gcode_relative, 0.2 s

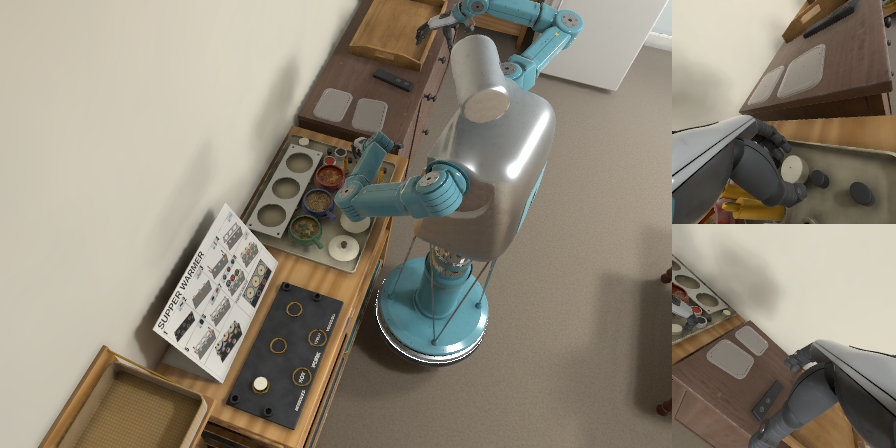R 360 -443 338, 0 0 -100, 99 17 0, 96, tips 15 -12 123, 21 106 124, 4 106 125. L 430 -96 33, 0 0 -100, -87 49 0, 47, tips 16 -15 124, 24 -78 125, 6 -78 126. Base. Camera -125 1131 1579, 26 -50 -82, -86 -51 3

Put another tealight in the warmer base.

T2 G91 G1 X0.4 Y-0.2 Z-4.8 A0.0 B0.0 C0.0 S39.5
T2 M100 (thumb) 0.1 -2.3 0.0
T2 M100 (index) 0.0 3.1 0.0
T2 M100 (middle) 0.0 3.2 0.0
